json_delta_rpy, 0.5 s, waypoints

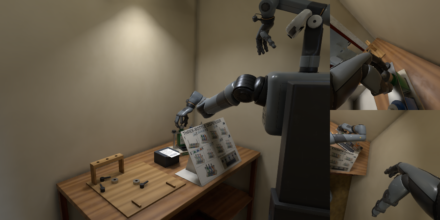R 389 116 690, -7 -39 -92, 89 39 -23, 96, tips 17 -13 122, 29 106 123, 6 107 125, -18 107 121. L 523 604 189, -1 0 -100, 75 -66 -1, 40, tips 17 -19 123, 26 -75 124, 6 -75 124, -13 -40 66. Base. Camera -967 267 653, 93 29 -23, 29 -96 -1

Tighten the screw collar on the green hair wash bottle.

{"right": {"position": {"x": -1.7, "y": 0.8, "z": 0.5}, "thumb": {"thumb_x": 0.0, "thumb_y": 0.1, "thumb_z": 0.0}, "index": {"index_x": 0.0, "index_y": -0.1, "index_z": 0.0}, "middle": {"middle_x": 0.0, "middle_y": -0.1, "middle_z": 0.0}, "ring": {"ring_x": 0.0, "ring_y": -0.1, "ring_z": 0.0}}, "left": {"position": {"x": -1.1, "y": -0.5, "z": 0.7}, "rotation": {"roll": 0.0, "pitch": 0.0, "yaw": 1.0}, "grip": 0.34, "thumb": {"thumb_x": 0.0, "thumb_y": -5.0, "thumb_z": 0.0}, "index": {"index_x": 0.0, "index_y": 4.0, "index_z": 0.0}, "middle": {"middle_x": 0.0, "middle_y": 4.0, "middle_z": 0.0}, "ring": {"ring_x": -0.2, "ring_y": 0.0, "ring_z": 0.0}}}
